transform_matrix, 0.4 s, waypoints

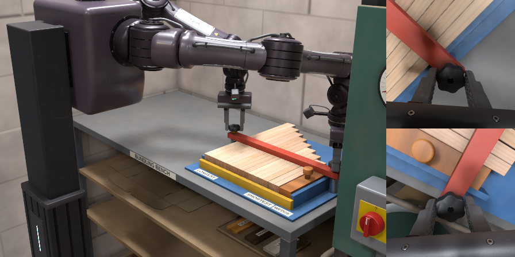R 527 -471 98, 0 0 -100, 85 53 0, 40. L 529 -70 99, 0 0 -100, -63 77 0, 39. Base. Camera -595 -1144 685, 61 70 -36, 75 -66 -1
right matrix: -0.531 0.847 0.001 0.527 0.847 0.531 0.003 -0.471 0.002 0.003 -1.000 0.098; gripper: 0.040
left matrix: -0.774 -0.633 0.004 0.529 -0.633 0.774 -0.002 -0.070 -0.002 -0.004 -1.000 0.099; gripper: 0.039
base: 0.000 0.000 0.000

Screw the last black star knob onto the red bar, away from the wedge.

right matrix: -0.531 0.847 0.000 0.528 0.847 0.531 0.004 -0.470 0.003 0.003 -1.000 0.098; gripper: 0.055
left matrix: -0.774 -0.633 0.003 0.529 -0.633 0.774 -0.001 -0.070 -0.001 -0.003 -1.000 0.099; gripper: 0.050
